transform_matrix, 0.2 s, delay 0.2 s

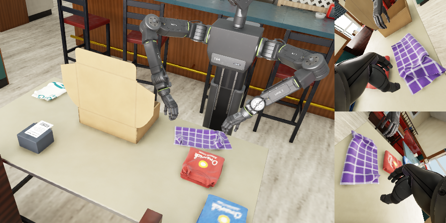R 499 -174 133, 14 0 -99, 34 94 5, 44, tips 13 11 104, 18 68 106, 3 67 105, -11 68 102, -23 70 92. L 438 137 123, 0 -1 -100, -51 86 0, 44, tips 13 -11 105, 18 -68 105, 3 -68 105, -11 -68 102, -23 -70 91. Base. Camera 1671 240 1031, -77 -28 -58, -40 91 9
right matrix: -0.931 0.337 0.143 0.499 0.341 0.940 0.003 -0.174 -0.133 0.052 -0.990 0.133; gripper: 0.044; thumb: 0.013 0.011 0.104; index: 0.018 0.068 0.106; middle: 0.003 0.067 0.105; ring: -0.011 0.068 0.102; little: -0.023 0.070 0.092
left matrix: -0.862 -0.507 0.000 0.438 -0.507 0.862 -0.005 0.137 0.002 -0.005 -1.000 0.123; gripper: 0.044; thumb: 0.013 -0.011 0.105; index: 0.018 -0.068 0.105; middle: 0.003 -0.068 0.105; ring: -0.011 -0.068 0.102; little: -0.023 -0.070 0.091
base: 0.000 0.000 0.000

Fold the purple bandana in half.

right matrix: -0.931 0.336 0.142 0.499 0.340 0.940 0.003 -0.174 -0.132 0.051 -0.990 0.133; thumb: 0.013 0.010 0.105; middle: 0.003 0.068 0.105
left matrix: -0.871 -0.491 0.006 0.433 -0.491 0.871 -0.022 0.131 0.005 -0.022 -1.000 0.114; gripper: 0.037; thumb: 0.013 -0.014 0.105; index: 0.018 -0.066 0.105; middle: 0.003 -0.066 0.105; ring: -0.011 -0.065 0.102; little: -0.023 -0.067 0.091
